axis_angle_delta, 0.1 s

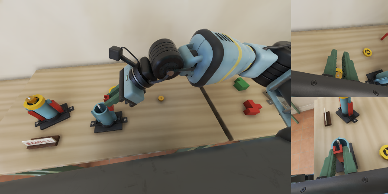R 398 73 160, 2 77 -63, 100 -3 -1, 16. L 477 369 257, 75 -36 -55, -43 -90 0, 13. Base. Head -8 54. Camera 184 -11 446, 58 -9 -81, -15 -99 0

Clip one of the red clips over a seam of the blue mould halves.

right position: 0.0 0.0 -0.6; gripper: 0.0
left position: 0.0 0.0 0.0
base: 0.0 0.0 0.0
head: 0.1 -0.1
